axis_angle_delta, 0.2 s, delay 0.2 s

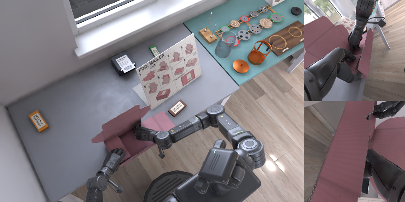R 462 23 23, 61 -32 -73, 44 90 -3, 0, tips 15 43 122, 25 56 125, 4 55 123, -12 54 120, -27 54 108. L 367 220 71, 17 -27 -95, -47 82 -32, 54, tips 15 -17 124, 21 -83 126, 3 -88 125, -13 -87 122, -28 -89 109. Base. Camera 42 315 1428, 34 -29 -89, -56 -83 5

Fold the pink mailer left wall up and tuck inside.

right position: -0.2 -0.1 -0.9; rotation: -0.37 0.89 0.26 1.2; thumb: 0.4 2.8 -1.6; index: -0.4 -1.7 -0.8; middle: 0.0 -0.6 -0.3; ring: 0.0 -0.1 -0.1; little: 0.0 0.0 0.0
left position: 1.6 -0.4 -0.9; rotation: 0.02 0.05 -1.00 18.3; gripper: 3.9; thumb: 0.0 -0.6 -0.1; index: 0.0 0.5 -0.1; middle: 0.0 0.5 -0.1; ring: 0.0 0.2 0.0; little: 0.0 0.2 0.0
base: 0.0 0.0 0.0
